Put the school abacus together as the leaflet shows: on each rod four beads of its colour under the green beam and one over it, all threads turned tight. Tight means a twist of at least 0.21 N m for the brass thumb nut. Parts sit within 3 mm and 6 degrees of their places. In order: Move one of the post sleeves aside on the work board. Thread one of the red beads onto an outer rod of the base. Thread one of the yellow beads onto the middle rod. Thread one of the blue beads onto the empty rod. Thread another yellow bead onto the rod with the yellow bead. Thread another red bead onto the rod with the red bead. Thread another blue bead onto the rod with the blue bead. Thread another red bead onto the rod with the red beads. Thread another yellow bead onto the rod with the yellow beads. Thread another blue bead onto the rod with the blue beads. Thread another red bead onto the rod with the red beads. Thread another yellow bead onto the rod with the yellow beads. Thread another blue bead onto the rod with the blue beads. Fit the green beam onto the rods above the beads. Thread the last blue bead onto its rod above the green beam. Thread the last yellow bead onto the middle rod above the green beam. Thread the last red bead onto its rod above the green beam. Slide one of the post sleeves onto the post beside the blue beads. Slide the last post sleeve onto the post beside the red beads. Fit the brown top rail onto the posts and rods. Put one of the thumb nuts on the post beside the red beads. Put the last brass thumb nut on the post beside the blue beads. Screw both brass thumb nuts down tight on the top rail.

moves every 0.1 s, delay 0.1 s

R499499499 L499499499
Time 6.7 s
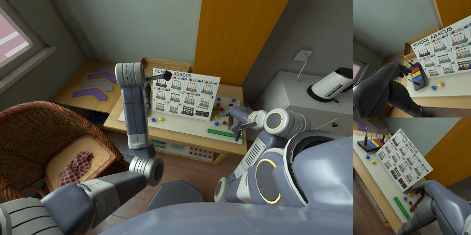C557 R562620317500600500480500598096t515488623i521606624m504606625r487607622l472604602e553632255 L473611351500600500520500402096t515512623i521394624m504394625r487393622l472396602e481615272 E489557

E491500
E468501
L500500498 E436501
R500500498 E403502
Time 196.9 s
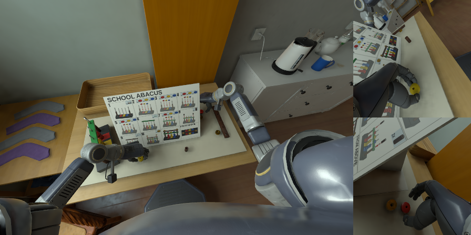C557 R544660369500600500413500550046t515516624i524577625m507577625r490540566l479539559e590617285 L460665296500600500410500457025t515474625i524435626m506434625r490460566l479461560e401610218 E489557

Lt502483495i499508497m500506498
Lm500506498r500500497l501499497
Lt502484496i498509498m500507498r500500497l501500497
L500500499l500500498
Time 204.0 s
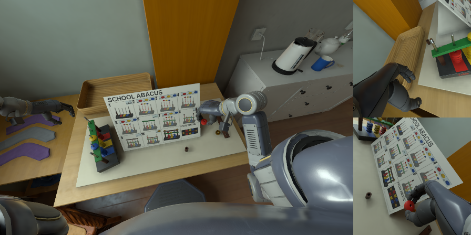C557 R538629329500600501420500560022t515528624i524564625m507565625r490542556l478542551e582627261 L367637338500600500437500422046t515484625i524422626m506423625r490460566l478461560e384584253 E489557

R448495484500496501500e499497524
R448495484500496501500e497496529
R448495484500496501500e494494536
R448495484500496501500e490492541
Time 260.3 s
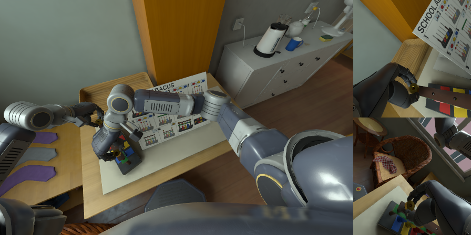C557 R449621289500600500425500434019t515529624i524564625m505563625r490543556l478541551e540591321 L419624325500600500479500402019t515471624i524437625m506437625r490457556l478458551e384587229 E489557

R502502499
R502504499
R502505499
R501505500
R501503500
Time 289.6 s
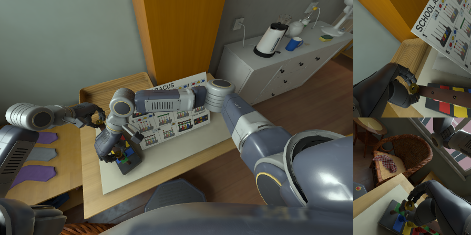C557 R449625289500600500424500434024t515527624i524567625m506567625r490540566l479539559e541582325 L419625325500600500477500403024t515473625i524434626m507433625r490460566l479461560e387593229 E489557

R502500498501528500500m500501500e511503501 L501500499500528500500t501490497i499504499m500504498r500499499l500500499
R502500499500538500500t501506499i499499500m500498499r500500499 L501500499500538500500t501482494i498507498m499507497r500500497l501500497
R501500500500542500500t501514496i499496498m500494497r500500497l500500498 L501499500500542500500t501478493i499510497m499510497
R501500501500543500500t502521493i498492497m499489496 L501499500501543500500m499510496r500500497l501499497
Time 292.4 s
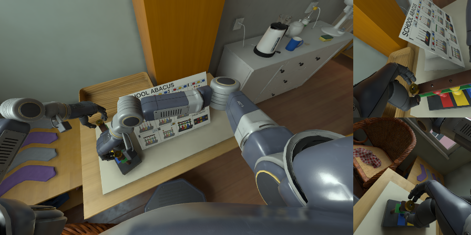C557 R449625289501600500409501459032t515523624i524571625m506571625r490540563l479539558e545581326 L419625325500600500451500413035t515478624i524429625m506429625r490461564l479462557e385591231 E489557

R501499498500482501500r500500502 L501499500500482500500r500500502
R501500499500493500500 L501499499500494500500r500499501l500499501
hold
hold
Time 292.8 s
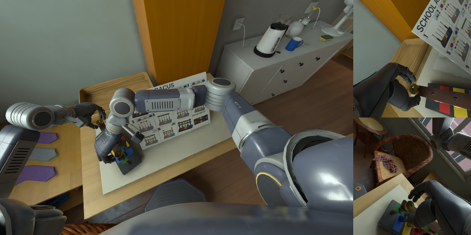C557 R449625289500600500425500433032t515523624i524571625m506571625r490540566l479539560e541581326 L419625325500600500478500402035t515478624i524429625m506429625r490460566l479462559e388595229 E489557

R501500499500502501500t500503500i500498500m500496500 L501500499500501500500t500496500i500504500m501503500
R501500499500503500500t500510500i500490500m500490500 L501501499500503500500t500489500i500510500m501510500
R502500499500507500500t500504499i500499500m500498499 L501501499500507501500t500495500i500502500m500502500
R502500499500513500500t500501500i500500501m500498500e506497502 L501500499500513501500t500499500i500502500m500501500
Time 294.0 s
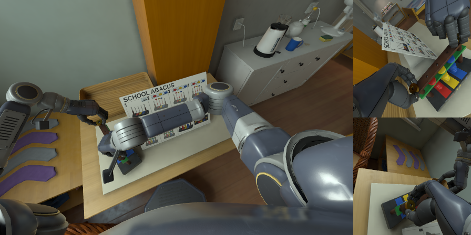C557 R449625289500600500403500522019t515530623i524564625m506565625r490540562l479540556e540586324 L419625325499600499408499461020t516471624i524437625m506436624r490460562l479461556e385588246 E489557

R501499500501542500500t502513496m501493497l500500498 L502498499500541500500t500483495l500500498
R501499500501535500500t502516495i498494498m501492497r500501497l500501498e468504484 L502498500500534500500t501481494i498508498m500508497r499500497l500500498e506485533
R502499500501523500500t502518494i499493497m500491496l500501498 L502499500500523500500t501479493l500499498
Rt502519494i499492497 Lr500499498
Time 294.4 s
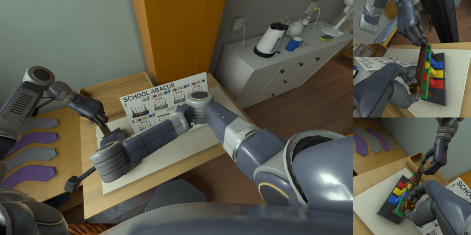C557 R449625289500600500436500577020t515529624i524564625m506564625r491540559l479540553e525588317 L419625325500600500403500525020t516471624i524437625m506436625r491460559l479460553e387581262 E489557

R502499500500502500500r499501499l500501499 Lt500480493i499509497l500499499
Ri498493498l500501499
Lt499481494r500499499
R502498500500497500500t501509497i499497499m500496498 L502498499500497501500t499491498i499504499m500504499
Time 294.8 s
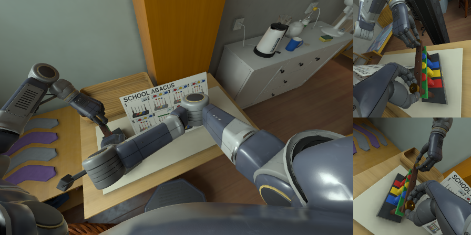C557 R449625289500600500448500585019t515529624i524564625m506564625r490541557l478541552e523589316 L419625325501600500408501538019t516471624i524437625m506436625r490459557l478459552e387580264 E489557

R502497500500492500500t500499500i501500500m500501500r501500500l500499501 L502497499500493501500t500501500i499500500m500499500r500501500
R502497500500483500500t500498500i501501500m500502500 L502497499501484501500t500501500i500498500m500498500r500501501
R501498500500474500500t499498500i500502500m500503500e523493514 L502498499501474501500t501502500i500497500m500497500
R501499499500463500500t499497500i500504500m500504500 L502499499500463500500t501503500i500496500m500496500
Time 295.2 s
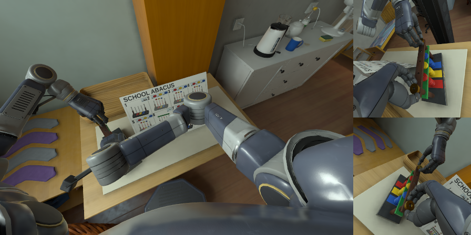C557 R449625289500600500441500581022t516528624i524565625m506565625r490541557l478541552e526588317 L419625325500600500405500531022t516473624i524436625m506436625r491459557l478459552e387581261 E489557

R502500499500454500500t499496500i500505500m500505500r499499502l501500502e540492518 L501500499500454500500t500504500i500494500m500495500r500500502l500501502e496515459
R502499499500451500500r499499504l501498503 L500500499500452500500t500503500r500502503l501503503
R501499498499453500500i499502500l501499505e530483513 L501499498500454500500t499501500m500497500r500501505l500502505e500512460
R501500498499456501500r500500506l500499504e521480511 L501499499500456500500l500500504
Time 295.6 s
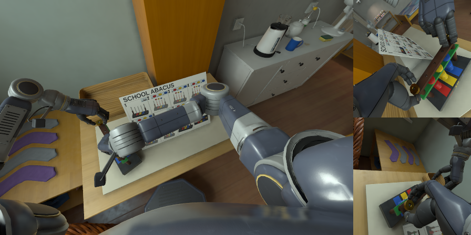C557 R449625289501600501404501526032t515523624i525570625m506570625r490540559l479540554e540584324 L419625325499600500407499464033t516478624i524430625m506430625r491460559l479460553e384588245 E489557

R501499500499457501500l500500503 L501499499500458500500l500500502
R501499500499458501500 L501499499500459500500r500500502l501500502
R500498500499462501500r500500502l500500502 L501499499501462500500r500500502
R501499499499466501500 L502500499501466500500l500500502
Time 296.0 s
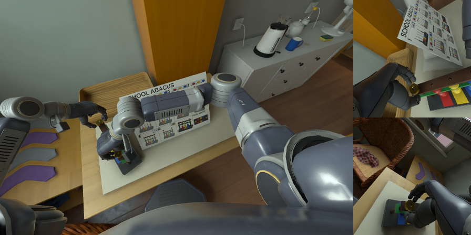C557 R449625289501600501405501470033t515522624i524571625m506571625r490540564l478539558e545578327 L419625325499600499440499420034t515478624i524429625m506429625r491460563l478461557e385591232 E489557

R501499498499477501500 L502499499500477500500r499500502e502503498
R501499498500490500500 Ll500500501
Lr500499501
L501500499500500500500
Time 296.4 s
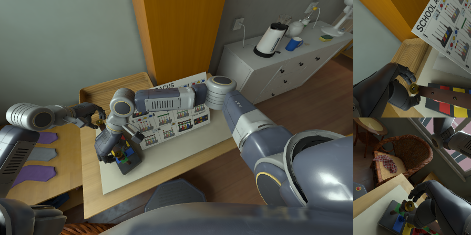C557 R449625289500600500425500434033t515522624i524571625m506571625r490540566l478539560e541580326 L419625325500600500478500402034t515478624i524429625m506429625r490461565l478461559e387593229 E489557

Rt500501500m501499500 Lt500498500i500501500m500501500
R501500500500501500500t500509500i500491500m501490500 L501499499500501500500t500490500i500510500m500510500
R501501500500502500500t501503500i500499500m500499500 L501500499500502500500t500496500i500502500m500502500
R502501500500506500500t500499500m500499500 L501500500500506500500t500499500i500501500m500501500
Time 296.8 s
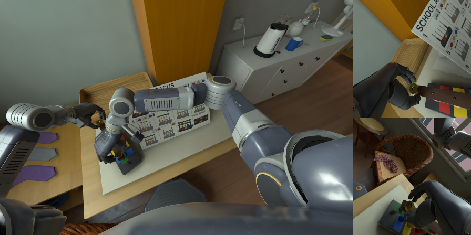C557 R449625289500600500425500434029t515525624i524569625m507568625r490540566l478539560e541580326 L419625325500600500478500402029t515475625i524432625m506431625r490460566l479461559e387594229 E489557

R502500499500511500500t501500500i500499500m500499500 L501500500500510500500t500499500i500502500m500501500
R501500499501521500500t501509498i499494499m500493498r500500499l501500499 L501500499500521500500t500490498i499507499m500506499r500500499l500500499
R501500500501532500500t502518496i499490498m499490497r500500497l501500497 L501500499500532500500t501482495i499510498m500509497r500500497l501500497
R501500500500539501500t502520494i499490497m499489496e508501501 L500499500500538500500t501478493i498510497m500510496
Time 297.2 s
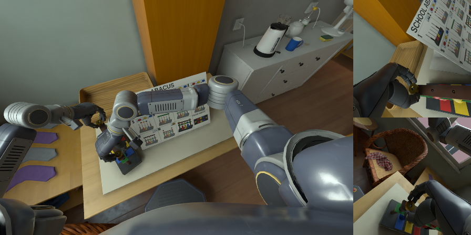C557 R449625289501600500414501449023t515528624i524566625m507566625r490540566l478539559e544579327 L419625325500600500461500408022t516472625i524436625m506435625r490460566l479461559e386592230 E489557

R501500500500541501500r500500497l501500497 L501499500500541500500r500500497l501499497
R501499499500542500500i499490497r500500497l501500498 L501499500501542500500t500479493i498510497m500510496r500500497l501500497
R501499499500544500500l501500498 L501499500501544500500l500500498e497487536
R501499500500546500500r500500497l500500498 L501499500500546500500r499500497l500500498
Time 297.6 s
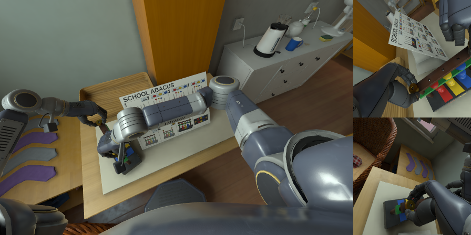C557 R449625289501600500400501506020t515530624i524565625m506564625r490540562l479539556e543581326 L419625325500600500416500446020t517471624i523437625m506436625r491460562l479461555e384589239 E489557

R501499500500547500500 L502499500500546501500
R501499500500545500500t501518494r500501497l500500498e460508483 L502499500500545500500t499479493r500499497l500499498e506484544
R501499500501538501500 L502499500500539500500
R501499500501529500500 L503499500500529501500
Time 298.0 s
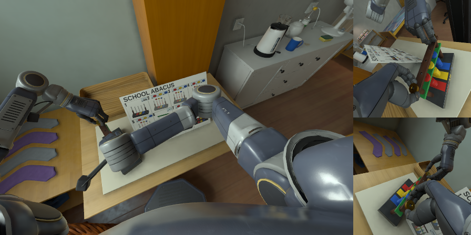C557 R449625289501600499421501562020t516530624i524565625m506564625r490540559l479539554e529585321 L419625325500600501400500503020t517471624i523437625m506436625r490460559l479460553e385582257 E489557

R502499500500516500500r499501499l500501499 L503498500500516501500r499499499l500499499
hold
hold
R502498500501496500500t501514496i499494498m500494498r500501499 L503498499500495501500t498485496i499507498m500506498r500499499
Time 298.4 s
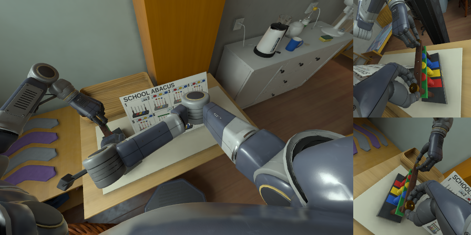C557 R449625289500600500448500585020t515529624i524564625m506564625r490541557l479540552e523587317 L419625325500600501408500538019t517471624i523437625m506436625r490458557l478459552e387580264 E489557

R502497500501490500500t500504499i500498499m500498499r501500500e508494507 L503497499500489500500t499496499i500502499m500502499r501500500
R501498500500479500500t500499500i500501500m500501500 L502497499500480500500t500501500i500499500m500499500e495504484
R501498500500469500500t499498500i500502500m500502500r500499500 L502498500500470501500t500502500i500497500m500498500r500501500
R502498500500459500500t499497500i500504500m500504500e537492517 L502499499500459501500t500502500i499497500m500497500e494512464
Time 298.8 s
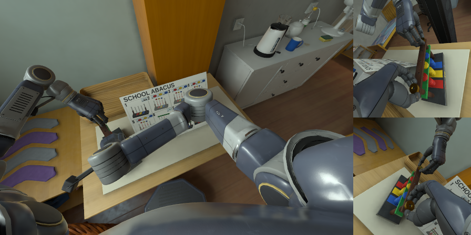C557 R449625289500600500435500576022t516528624i524565625m506564625r491541557l479540552e526585319 L419625325500600500403500523022t517473625i524436625m506435625r491458557l478459551e386581260 E489557

R502500499500452500500t499497500i500504500m500504500 L501499499500452500500t500503500i500495500m500495500r499500501l500501501
R501500498500451500500i500502500m500503500e536487514 L501499498500452500500t499504499i500495500m500495500r500501502e498514458
R501499498499453500500t500498500i500502500m500503500r500499502l500499502e527479513 L501499498500455500500r500501506l501502505
R502499499499456500500r500501505l500499505 L501499499500458500500t499501500r500500504l501501505
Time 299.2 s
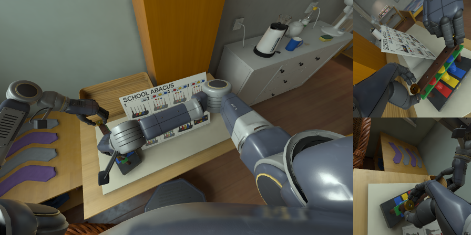C557 R449625289501600501404501529029t515525624i524569625m506568625r490541557l479540552e541581325 L419625325499600500406499466029t517476625i524431625m506431625r490459557l478459552e383587242 E489557

R501499500499458501500t500499500m500502500r500500505 L501500499500460499500r500500503
R500498500499460502500t500499500i499501500 L502500499500461500500r500500502l500500502e507514481
R500498500499464501500i499501500r500500502l500500502 L502499499500464500500r500500502l500500502e510518489
R501499499500469501500i500501501r500500502 L501498500501469500500r500500502
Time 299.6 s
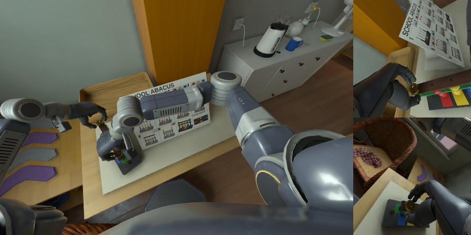C557 R449625289501600501406501465032t515523624i524570625m506571625r490541562l478539556e544577328 L419625325500600499445499417034t516478625i524429625m506429625r490460562l479461557e385591231 E489557

R501499499500481501500l500500502 L500499500501481500500t499500500r500500502l500500502
Rr500500502 L501499499r500500502
Rr500500502l501500501
R502500499500500500500l501500501
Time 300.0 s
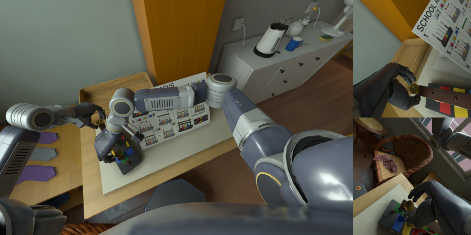C557 R449625289500600500425500434033t515523624i524572626m506571625r490541564l478539559e541578327 L419625325500600501479501402034t515478625i524429625m506429625r490460565l478461559e388596229 E489557

hold
Rt500503500i500495500m500496500 Lt500495500i500504500m500504500
R501500499500501500500t500510500i500494500m500490500 L501500499499501500500t500494500i500510500m500510500
R501500499500503500500i499494499 L501501499499503500500t500494500i500505500m500507500
R501500499500507500500t500503500i499494500m500495500 L501501499500507500500t500495500i500505500m500505500
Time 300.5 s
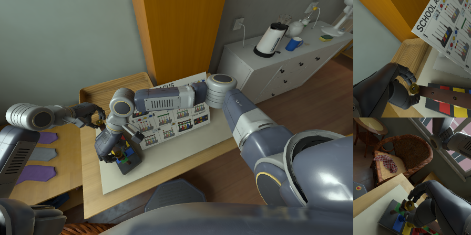C557 R449625289500600500425500434029t515524624i524569626m506569625r490541566l479539560e541578327 L419625325500600500478500402029t515475625i524431625m506431625r490460566l478461560e388595229 E489557

R502501499500513500500t500502499i499498500m500498499 L501501499500513500500t500496499m500502499
R502501499501525500500t501511497i499495499m500494497r500500498l500500498 L501501499500524500500t501488496i499506498m500506497r500500498l501500498
R502501500501535500500t502519494i499493497m500490496r500500497 L501500499500535501500t501480494i498509497m500509496r500500497
R502500500500539500500t503520494i499491497m500489496l501500497e505500501 L501500499500540500500t501479493i498510496m500510496l501500497
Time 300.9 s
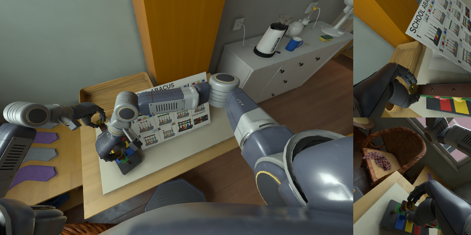C557 R449625289500600500412500452021t514529624i523564626m506566626r490541565l479539559e544578328 L419625325500600500457500410021t516472624i524437626m506435625r490460565l479461559e387594231 E489557

R501500500500541500500t503520493i499490497m499488495r500500497 L501500500500540500500t500480494i499510497r500500497
R501500499500542500500t503519494r500500497l501501497 L501499500501542500500t500481494r500500497l501500497
R501500500500545500500 L501499500501544500500t500480493m499510496r500500497e497486537
R501500500500547500500r499500497l500500498 L501500500500546500500r500500497l500500498
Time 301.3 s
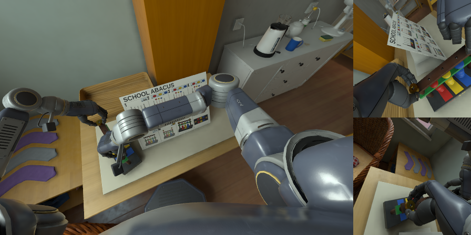C557 R449625289501600500401501510019t515531624i524564625m505565625r491541561l479539556e543579327 L419625325500600500413500451019t516471624i524437625m506436625r490460562l479461556e385590241 E489557

R501499500501547501500l500500498e461508485 L501499500500547500500r500499497l500500498
R501499500501543501500r500501497l500500498 L502499500500543500500
R501499500500536500500 L502499500500536501500r500499498l500499498
R502499500500525500500m501490496r500501498l500501498e477503488 L502499500500525501500
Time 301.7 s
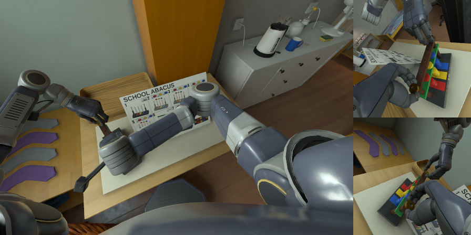C557 R449626289500600500429500571018t515530624i524564625m505564625r490541558l479540553e528583321 L419626325500600500401500516019t516471624i524437625m505436625r490459558l479461553e386583258 E489557

R502499500500512500500 L502499500500512500500
Lr499499499l500499499
Rr499501499l500501499
hold
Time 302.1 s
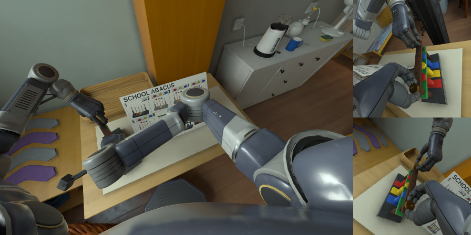C557 R449625289500600500447500585019t515530624i524564625m507564625r490542556l478541551e522584318 L419625325501600500408501538019t516471624i524437625m505436625r490458557l478459552e388581264 E489557

R502499500501498500500t501511497i499495499m500494498r500501500 L503499500501498501500t499489497i499505498m500505498
R502498500501494500500t500501500i500499500m500499500r501499501l500499501 L503498500501493501500t500499500i500501500m500501500e497498495
R501498500500487500500t500499500i500501500m500501500 L502498499500486501500t500501500i500499500m500499500
R501498500500476500500t499498500i500502500m500503500 L502498500500476501500t500502500i500497500m500497500
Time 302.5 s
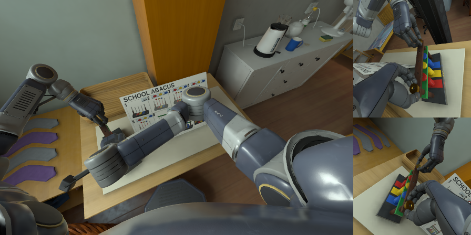C557 R449625289500600500442500581021t516528624i525564626m507565626r490542557l478541551e523584318 L419625325500600500405500532022t516473624i524437625m505436625r490458556l478459551e387581263 E489557

R502499499500466500500t499497500i500504500m500504500e531493516 L502499499500465501500t500502500i500496500m500496500
R502500499500456500500t499496500i500506500m500505500r500500502l501500501 L501499498500456500500t500504500i500493500m500495500r500500502l500500502e494515459
R501500498499451500500t499496500l501499504 L500499498500452500500t500504500r500501504l500500503
R501499498499453500500i499503500r499499505l500499503e532484512 L501499499501453500500t499503500m501497500l500501503
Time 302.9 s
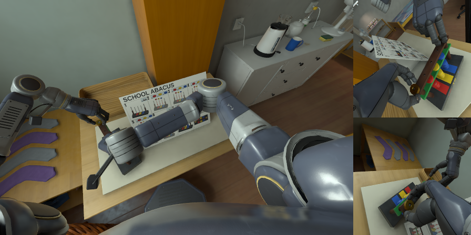C557 R449625289501600501412501547028t515525624i525568626m507569625r491541557l478541552e535581324 L419625325499600500401499486029t516476625i524432625m505432625r490458557l478459552e384585250 E489557

R501499499499456501500m500501500l500499505e522479510 L501499499501456500500t499501500r500501506l501503504
R501499500499458501500 L501499499500459500500l501502503
R501499500499460501500r500500502l501500504 L501500499500461500500r500500504l501501503
R500498500499463501500r500500502l501500502 L502500500500463500500i499500500r500500502e503504483
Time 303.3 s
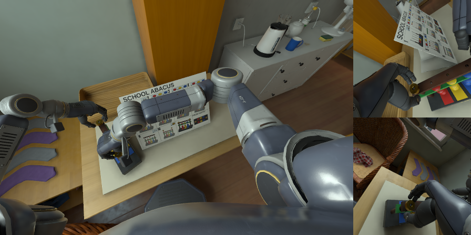C557 R449625289501600501403501474034t515522624i524571626m507571625r490540562l478539558e545574328 L419625325499600500437499422035t515478625i524429625m506429625r490460564l479462557e385591235 E489557

R500499499500466501500r500500502 L502499499500466499500r500500502l500500502
R501499498500472501500r500500502 L501498499500473500500
R501499498500485500500r500500502 L501499499500485500500
hold
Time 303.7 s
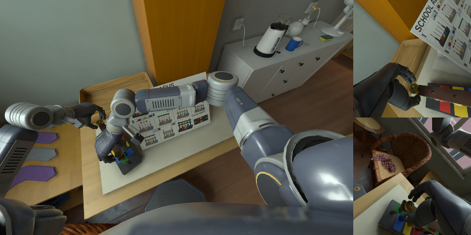C557 R449625289500600500425500434034t515522624i524571626m507571625r490540565l479539559e542576327 L419625325500600500477500403035t515478625i523429625m506429625r490460566l478462559e387593229 E489557

hold
R502500499
Rt500507500i500493500m500495500 Lt500493500i500506500m500506500
R501501499500501500500t500511500i500489500 L501500499500502500500t500497500i500501500m500501500
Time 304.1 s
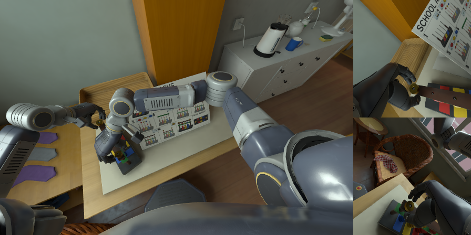C557 R449625289500600500425500434033t515522624i524571626m507571625r490540566l479539559e541577327 L419625325500600500479500402034t515478625i523429625m506429625r490460566l478462559e387594229 E489557

R501501500500504500500t500505500i500494500m500495500 L501500500500504500500t500491498i500504499m500503499r500500499l501499499
R502501500500509500500t500500499m500495500 L501500500500508500500t500495500i500505500m500505500r500501500l501499500
R502501500500516500500t500501499i499497499m500497499 L501500499500516500500t500501500i500504500m500504500r500500501
R502501500500527500500t501509498i499493498m499497498r500500499 L501500500500527500500i500503500m500504500r500500501l500500501
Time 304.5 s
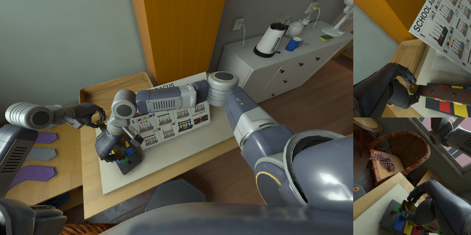C557 R449625289500600500419500441023t514527624i524565626m507566626r490540566l479539559e542577327 L419625325500600500469500405023t515472624i523434625m506434625r490460566l479461559e387593229 E489557

R502500500501535500500t502517496i499490497m499494497r500500497l500500498 L501500500500536500500t500494498m500502499r500500499
R501500500501538500500t503523493i498487496m499490496e502498501 L501499499500539500500t501485496i499505498m500505498r500500497l500500498
R501500500500539501500r500500497l501500497 L502499499501539500500t501480495i499508498m500507497
R501500500500542501500m500490496r500500497 L502499499501540500500t501484496i499507498r500500497l501500497e496489531
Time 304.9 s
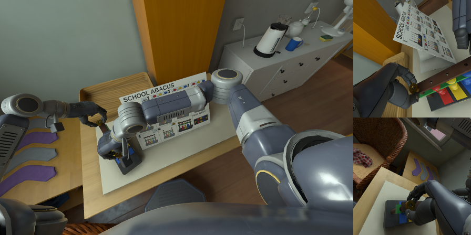C557 R449625289501600500402501482020t515530624i525564626m506566625r490540564l479539558e545575328 L419626325500600499430499428021t516472624i523436625m506435625r490460565l479461559e385590235 E489557

R501500501500545500500l501501498 L502499500500544500500t500486496i499506498r500500497l501499497
R501499501500546500500r500500497l500500498e466509489 L502499500500546500500t500484495i499507498m499508497r500500497
R501499501501547500500 L502499500501547500500t500486496i499505499m499506498r500500497l500500498
R501499500501543500500t501517495i498488497m500492498r500501497l500500498e460507483 L502499499501543500500t500483495i499506498m500507497r500500497l500500498e506483540
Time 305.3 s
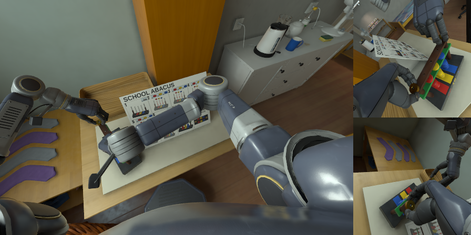C557 R449625289500600500415500553019t516530624i525564626m506565625r490540560l479540555e536579325 L419625325500600500400500493020t516471624i523436625m506436625r490460561l479460555e384585250 E489557

R502499500501536500500t501516495i498490497m500494498l500501498 L502499499500535501500t500481494i499508498m500508497l500500498
R502499501500524500500r500501498l500501498 L502499500500523501500i499508497r500499497l500499498
R502499500500510500500r500501498l500501498 L502498500500510500500l500499498
Rt501519494i498489497m499493497
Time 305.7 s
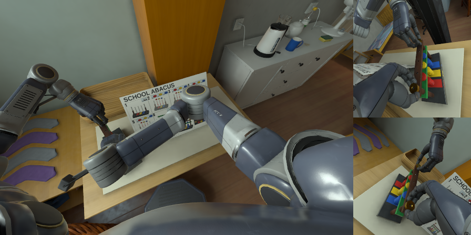C557 R449625289500600500447500585020t515529624i525563626m506564625r490541557l478541552e523582318 L419626325501600500407500537020t516471624i523436625m506436625r490460558l478459553e387580264 E489557

Rt501521493i497488496m499492496r499501499l500501499 L503499499500500501500
Rt501522493r499502499 Lr500498499l500499499
Rm500492497
R503499500500498500500t501511497i499494498m500496499r500501500 L502498499500497501500t499490497i500504499m500504498r500499500
